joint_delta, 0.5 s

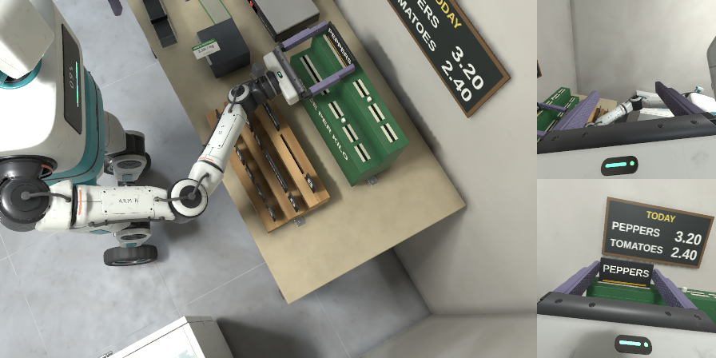R joints 63 3 -88 63 -51 -46 -64, 720 99 233, 92 34 17, 35 -94 1, 119. L joints 61 56 -9 133 -67 62 27, 336 80 516, 30 -93 -20, -87 -36 35, 128. Torso joints 391. Base. Camera 460 -500 1312, 5 26 -96, 99 -13 2

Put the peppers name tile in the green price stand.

R492494496485483500517489 B500500500
